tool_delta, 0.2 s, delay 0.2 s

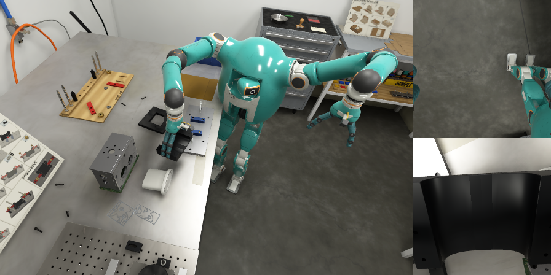R -75 767 646, 0 100 0, -40 0 -91, 126, tips 0 -81 141, 12 82 141, -12 82 141. L 514 612 591, 0 100 -1, -87 0 50, 126, tips 0 75 145, 12 -74 147, -12 -74 147. Base. Camera 1804, 6 75 66, 100 -8 0

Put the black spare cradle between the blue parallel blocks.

R499410474500499488500t500523508i500483506m500482507 L499500500 B500500500
